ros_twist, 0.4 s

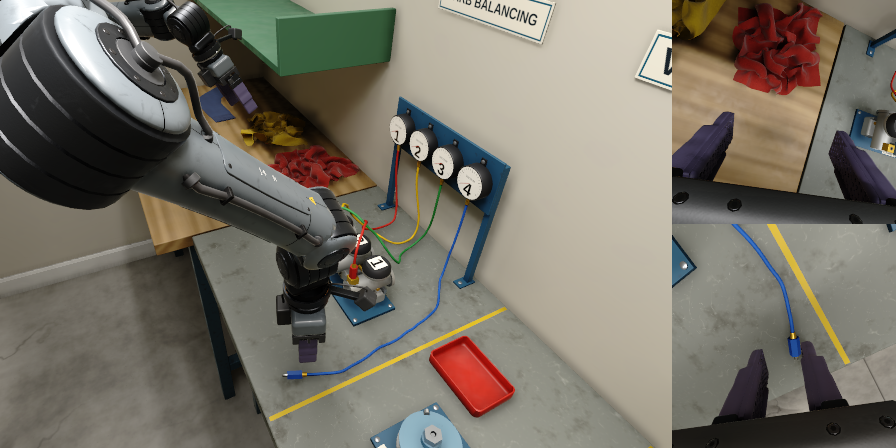R 275 -446 905, 2 4 -100, -37 -93 -5, 34. L 383 164 1069, 45 -11 -89, 12 -98 18, 94. Base. Camera 92 -834 1506, 39 67 -63, 88 -47 4

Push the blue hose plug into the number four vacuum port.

right_twist: {linear: {x: -0.017, y: -0.013, z: -0.048}, angular: {x: 0.06, y: 0.35, z: -0.10}}
right_gripper: {position: 0.034}
left_twist: {linear: {x: 0.000, y: 0.000, z: 0.000}, angular: {x: 0.00, y: 0.00, z: 0.00}}
left_gripper: {position: 0.094}
cmd_vel: {linear: {x: 0.000, y: 0.000}, angular: {z: 0.000}}
